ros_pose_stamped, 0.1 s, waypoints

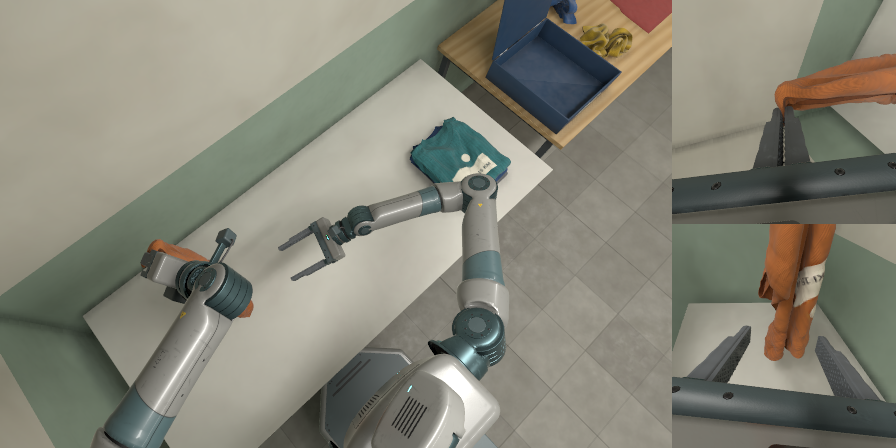R 568 -61 1184, 29 87 -40, 95 -31 1, 92. L 626 178 1634, 75 30 -59, -47 -38 -80, 4. Base. Camera 220 53 2425, 26 -23 -94, -67 -74 -1
right_pose: {position: {x: 0.5682, y: -0.0607, z: 1.1836}, orientation: {x: -0.676, y: -0.493, z: -0.446, w: 0.318}}
right_gripper: {position: 0.0916}
left_pose: {position: {x: 0.6260, y: 0.1779, z: 1.6338}, orientation: {x: -0.781, y: 0.430, z: -0.285, w: 0.352}}
left_gripper: {position: 0.0037}
base: {forward: 0.0000, left: 0.0000, turn_left: 0.000}

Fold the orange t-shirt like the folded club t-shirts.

right_pose: {position: {x: 0.5739, y: -0.0698, z: 1.1707}, orientation: {x: -0.671, y: -0.509, z: -0.432, w: 0.324}}
left_pose: {position: {x: 0.6216, y: 0.1780, z: 1.6305}, orientation: {x: -0.694, y: 0.572, z: -0.228, w: 0.374}}
left_gripper: {position: 0.0005}
base: {forward: -0.0004, left: -0.0001, turn_left: 0.000}
